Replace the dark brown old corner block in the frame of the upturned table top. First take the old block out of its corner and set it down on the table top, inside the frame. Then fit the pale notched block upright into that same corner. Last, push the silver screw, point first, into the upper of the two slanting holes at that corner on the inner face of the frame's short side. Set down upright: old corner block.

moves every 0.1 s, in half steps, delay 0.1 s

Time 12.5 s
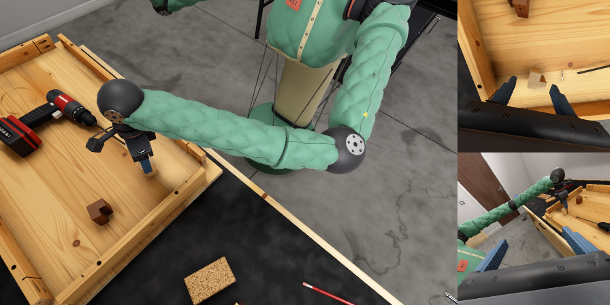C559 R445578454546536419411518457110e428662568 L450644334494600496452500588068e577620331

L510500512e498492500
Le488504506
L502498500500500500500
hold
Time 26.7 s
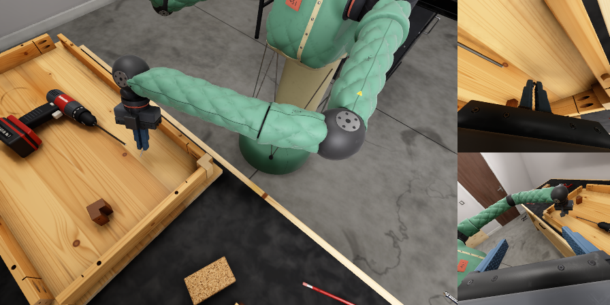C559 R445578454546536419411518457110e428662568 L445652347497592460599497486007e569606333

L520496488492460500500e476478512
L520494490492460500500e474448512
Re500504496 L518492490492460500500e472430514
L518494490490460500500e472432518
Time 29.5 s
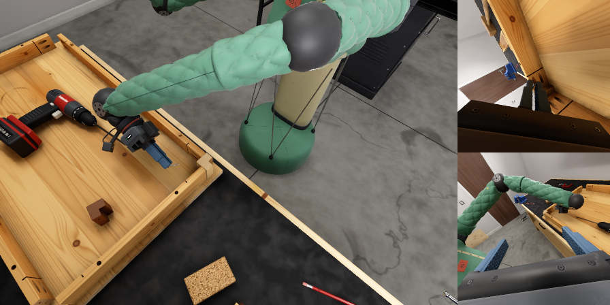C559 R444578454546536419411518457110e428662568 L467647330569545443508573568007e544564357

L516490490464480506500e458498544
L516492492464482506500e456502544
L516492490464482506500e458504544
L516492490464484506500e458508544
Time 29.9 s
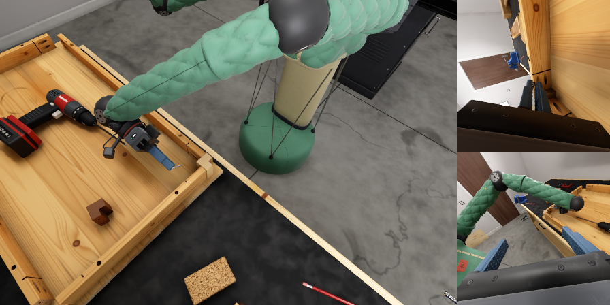C559 R444578454546536419411518457110e428662568 L469646328575534443496588547007e538560364

L516494490468488506500e462514536
L514496492474492506500e474516524
L510496496484496506500e482520510
hold
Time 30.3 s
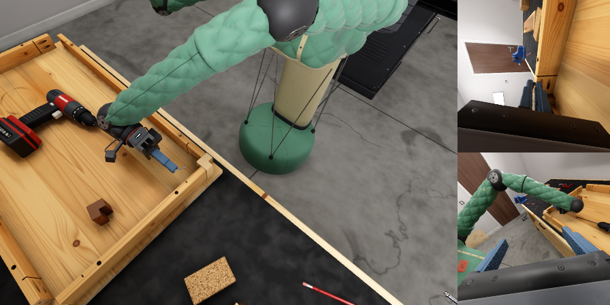C559 R444578454546536419411518457110e428661568 L472645326578525443488596527007e534558370

hold
hold
L508516496502498500500
L514536492506496500500
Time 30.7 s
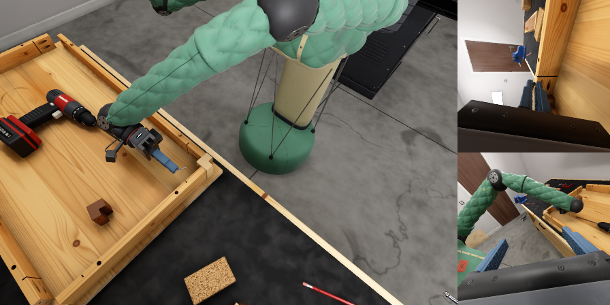C559 R445578454546536419411518457110e428661568 L472646326578526443488596526007e534558370

L520540490506496500500
L522528492506498500500
L524512496
L526500502
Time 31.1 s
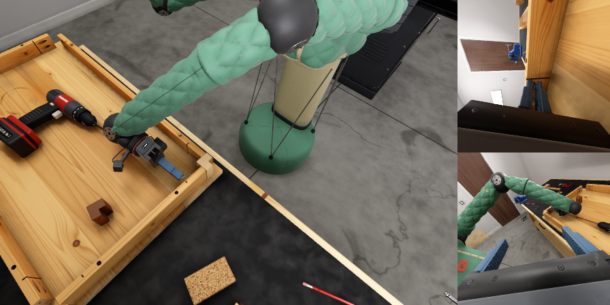C559 R444578454546536419411518457110e428661568 L476653324579528446487595530007e535562366

L524496506
L520496508
L516498510
L516498508
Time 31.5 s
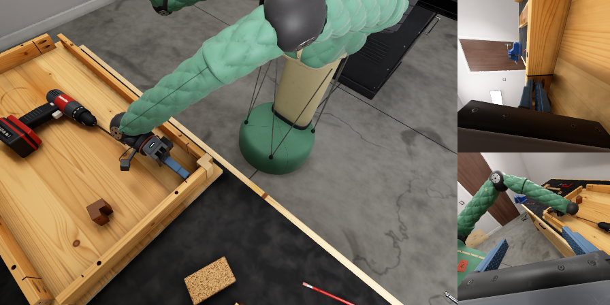C559 R445578455546536419411518457110e428662568 L479653325579528445487595530007e537560365

L518498508
L522498510
hold
hold
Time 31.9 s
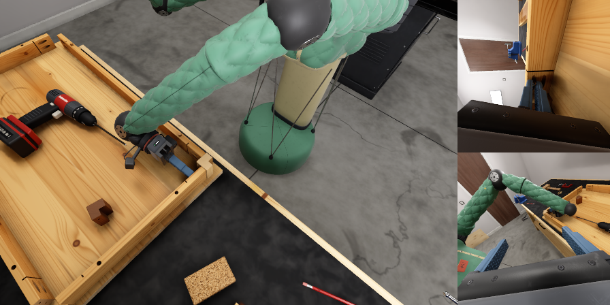C559 R445578454546536419411518457110e428662568 L482653327579528445487595530007e538558364

L506496500
hold
L506496500500498500510
L506496500500498500503
hold
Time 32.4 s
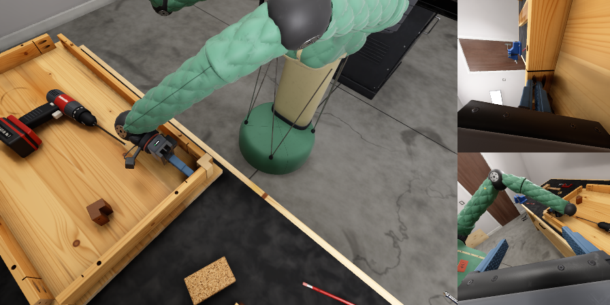C559 R444578454546536419411518457110e428661568 L482653327579528445487595530009e539558364

L506492498
L504494498
hold
hold
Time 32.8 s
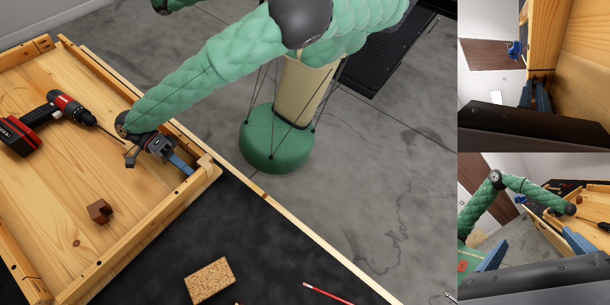C559 R445578454546536419411518457110e428661568 L482653327579528446487595530009e539558364

hold
hold
hold
L502496498500500500497
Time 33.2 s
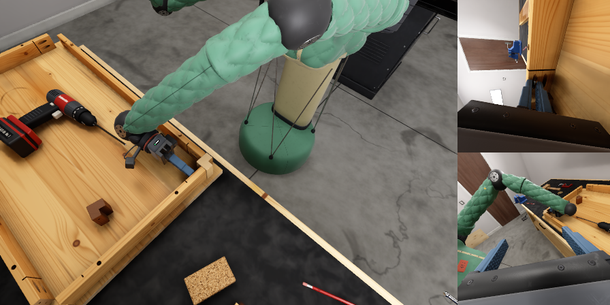C559 R445578454546536419411518457110e428661568 L482653327579528446487595529009e538558364

hold
hold
L504498498500502502497
L502500500
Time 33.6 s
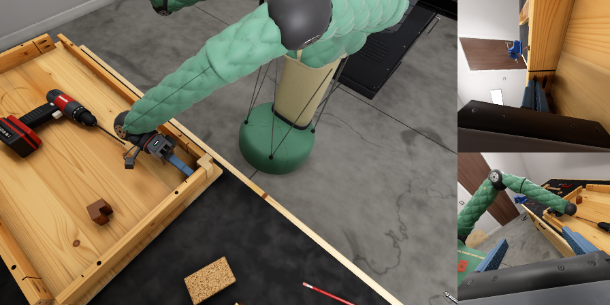C559 R444578454546536419411518457110e428662568 L482653327580528446487595529000e538558364

L502504498502502502500
L502506500
L506502500
L508500502502500500500
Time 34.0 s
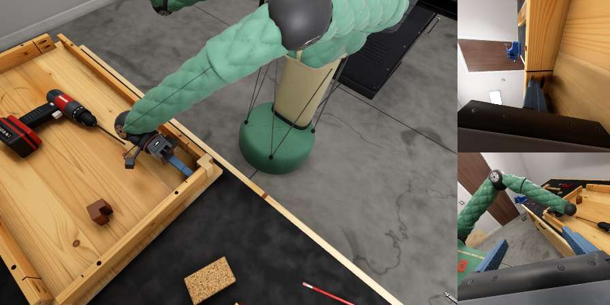C559 R444578454546536419411518457110e428662568 L481654327579529445487594530000e539558364

L510498500
L510498500
L512498500
L508498502
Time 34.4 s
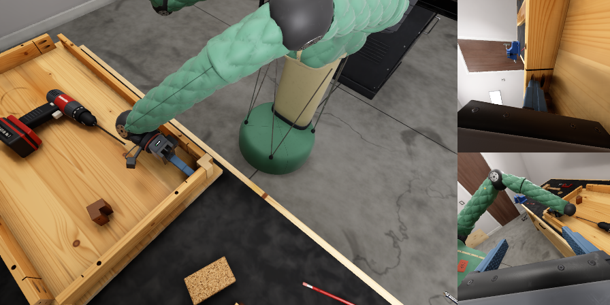C559 R444578455546536419411518457110e428661568 L482654327579529445487594531000e539558364

L500494504
L492488506
L486478508
L484470510
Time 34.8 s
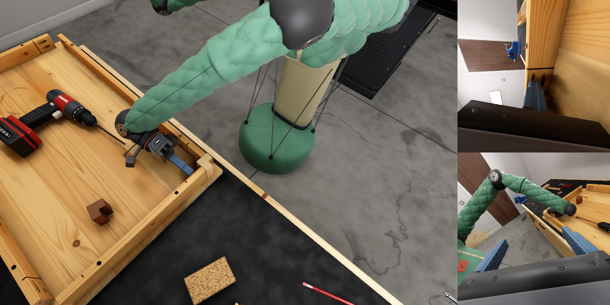C559 R445578454546536419411518457110e428662568 L481652328579529446487594531000e539557364

L484466510
L488472508
L494484504
hold
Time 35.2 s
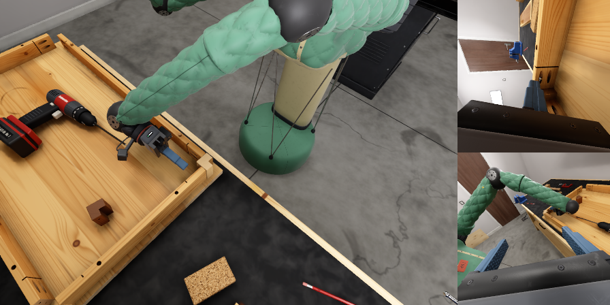C559 R444578455546536419411518457110e428662568 L478647330579529445487594531000e538555366

hold
hold
L504498502
hold
L504498502
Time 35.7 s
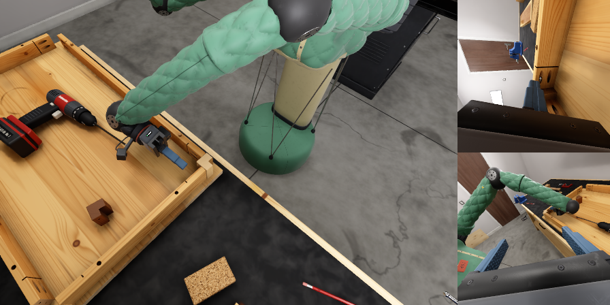C559 R444578454546536419411518458110e428661568 L478647330579529445487594531000e538555366

L504498502
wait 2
L496480506504500508540
L488460512508500514540
L478436518514500522540
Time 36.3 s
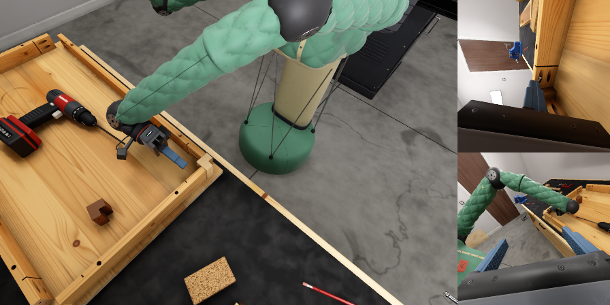C559 R444578454546536419411518457110e428662568 L477646330578531446485594532001e538554366

L472424522518500526540
L470416522520500530529e524460500
L470422522520500528500
L474434518516500524500
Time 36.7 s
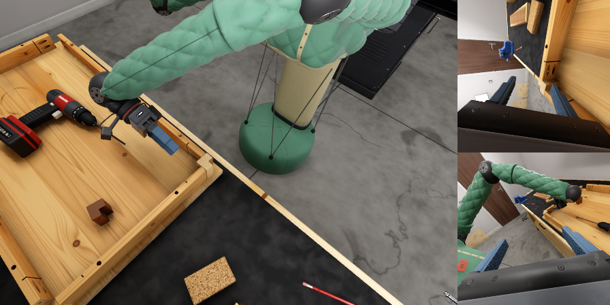C559 R445578454546536419411518457110e428662568 L471633335571550450470585543070e545544365

L482452514512500516500
L492472508506500510500
hold
hold
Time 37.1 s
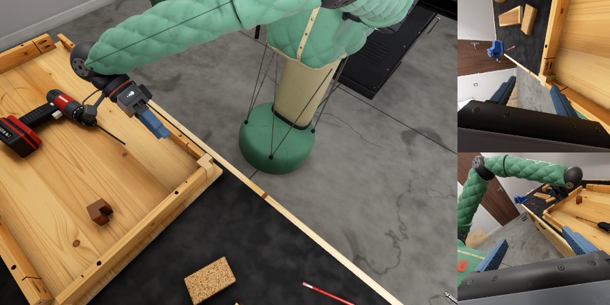C559 R444578454546536419411518457110e428662568 L467622338564563455459576550070e550538364

L504498500
hold
hold
L504498498
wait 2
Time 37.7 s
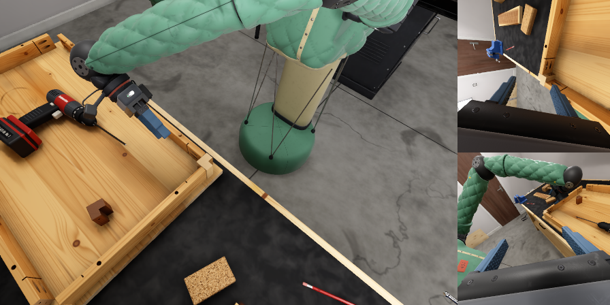C559 R445578454546536419411518457110e428662568 L467622337564563455460577550070e550538364

hold
hold
hold
hold
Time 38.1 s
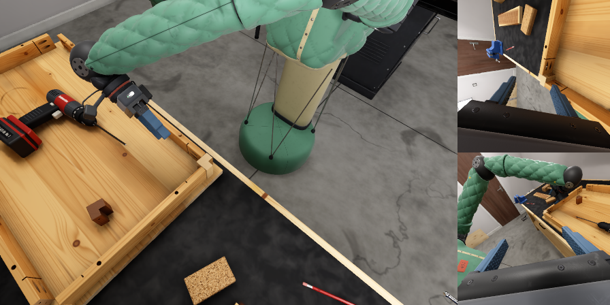C559 R444578454546536419411518457110e428662568 L467622337564563455460577550070e550538364

hold
hold
hold
hold
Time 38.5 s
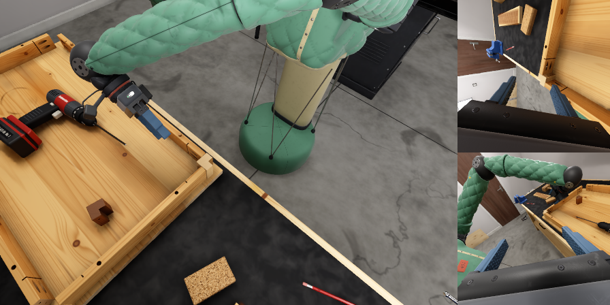C559 R444578454546536419411518457110e428662568 L467622337564563455460577550070e550538364

done
